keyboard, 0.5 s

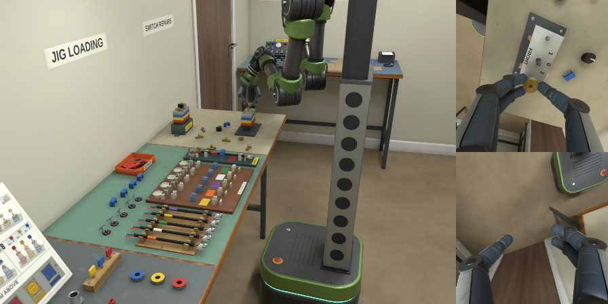R 421 565 2256, 0 100 0, -55 0 -84, 62, tips 0 -40 145, 12 39 146, -12 39 147. L 93 612 1930, 2 100 0, -100 2 2, 16, tips 0 17 145, 12 -16 147, -12 -16 146. Base. Camera 743, -1 41 91, 100 2 0

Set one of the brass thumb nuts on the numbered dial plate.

L> f10 w1 x15
